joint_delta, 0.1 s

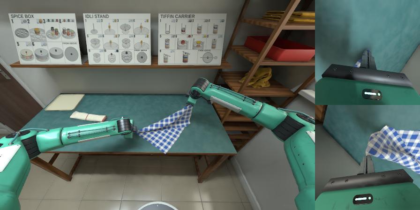R joints 72 40 -75 94 54 -77 -10, 721 -219 970, 46 0 -89, -79 44 -42, 2. L joints 60 42 -89 108 35 -70 -14, 595 175 813, 48 0 -88, 88 0 48, 2. Torso joints 672. Base. Head 0 42. Camera 140 0 1469, 74 0 -67, 0 -100 0

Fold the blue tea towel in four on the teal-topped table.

R485485489461472545466499 L493503498506472504512498 B500500500
